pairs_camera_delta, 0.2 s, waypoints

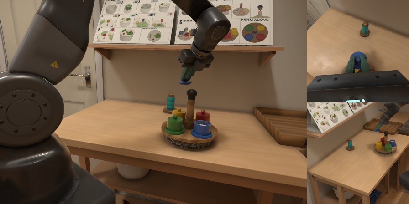R 128 -99 711, -23 58 78, 95 -5 32, 14. Base. Camera 1168, 3 -97 -25

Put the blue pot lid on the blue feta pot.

position x=+25 y=-5 z=-48 rotation rx=-0.5 ry=-0.4 rz=-0.1 grip=-8 | base forward=+0 left=+0 turn_left=+0.0
